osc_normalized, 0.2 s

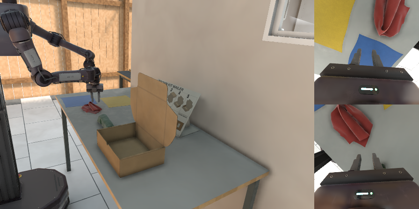R 494 -47 912, 3 6 -100, 93 -36 1, 33. L 514 196 912, 2 -3 -100, -93 -37 0, 32. Base. Camera 137 -1573 1461, 46 82 -34, 88 -47 6

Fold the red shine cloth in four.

[0.035, 0.081, -0.075, -0.021, 0.004, 0.186, 0.39, 0.030, 0.032, 0.000, 0.011, 0.001, -0.187, 0.41, 0.000, 0.000, 0.000]
